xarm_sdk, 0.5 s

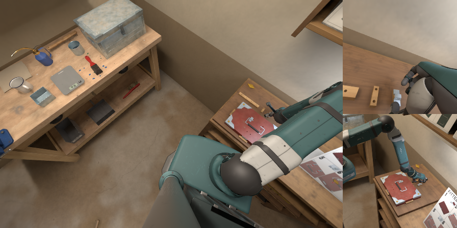R 569 -273 52, 18 13 -97, 69 -73 3, 27, tips 16 18 107, 16 75 108, 6 44 74. Camera -8 195 907, 33 15 -93, 41 -91 0
arm.set_servo_cartesian([568.9, -272.6, 52.2, 178.4, -12.9, 43.6])
arm.set_gripper_position(239)
arm.move_thumb(16.1, 17.7, 106.9)
arm.move_index(16.2, 75.3, 107.8)
arm.move_middle(6.5, 43.9, 73.9)

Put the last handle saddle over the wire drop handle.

arm.set_servo_cartesian([571.9, -279.1, 47.8, 178.0, -13.0, 43.5])
arm.move_thumb(15.5, 17.4, 107.6)
arm.move_index(15.7, 75.4, 107.8)
arm.move_middle(6.5, 43.9, 73.8)
